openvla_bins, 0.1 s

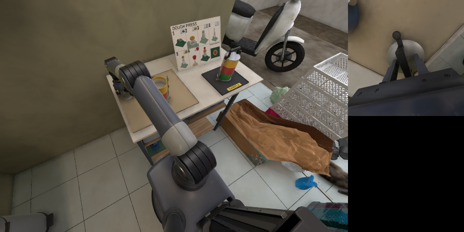R -336 -161 907, 0 54 84, -15 83 -54, 42. Base. Camera 718, 0 -54 -84

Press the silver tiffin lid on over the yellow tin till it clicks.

128 127 128 129 129 129 5 128 128 128
